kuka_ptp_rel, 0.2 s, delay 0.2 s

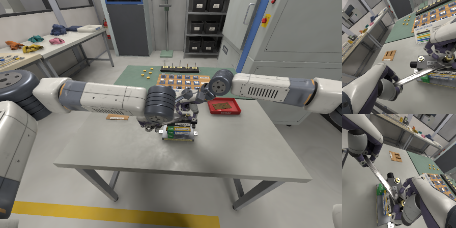R joints 100 44 -103 103 97 -47 12, 544 -85 126, -12 8 -99, 67 75 -2, 21, tips 18 22 107, 18 71 108, 6 45 63, -10 43 56, -22 42 51. L joints 98 21 -93 119 68 -106 129, 465 40 145, 0 -9 -100, -84 -55 5, 0, tips 13 -43 122, 17 -50 123, 7 -45 62, -10 -43 56, -22 -42 51. Torso joints 555. Base. Head -2 43. Camera 132 -2 532, 73 -3 -68, -4 -100 0

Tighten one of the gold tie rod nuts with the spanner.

R: PTP_REL {A1 0.14, A2 0.01, A3 -0.19, A4 0.27, A5 -0.56, A6 0.04, A7 0.83}
R: GRIP(5.3)
L: PTP_REL {A1 0.33, A2 0.36, A3 -0.44, A4 0.22, A5 -0.14, A6 0.88, A7 -0.54}
SET_torso({t1 1.1})
